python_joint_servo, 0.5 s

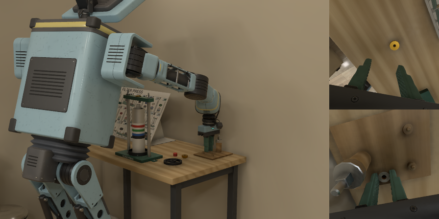R joints 87 26 -97 45 87 -66 -54, 602 -293 21, 0 0 -100, -97 25 0, 21. L joints 107 50 -113 106 -97 67 88, 452 269 125, 0 -1 -100, 51 -86 1, 49. Torso joints 471. Base. Camera -1302 -1256 570, 83 53 -16, 54 -84 0
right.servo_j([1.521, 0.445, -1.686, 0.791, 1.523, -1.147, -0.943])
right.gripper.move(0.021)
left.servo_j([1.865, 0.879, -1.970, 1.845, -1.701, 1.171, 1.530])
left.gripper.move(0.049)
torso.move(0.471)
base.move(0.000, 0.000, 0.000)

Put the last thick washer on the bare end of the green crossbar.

right.servo_j([1.587, 0.531, -1.681, 0.992, 1.494, -1.212, -0.833])
right.gripper.move(0.001)
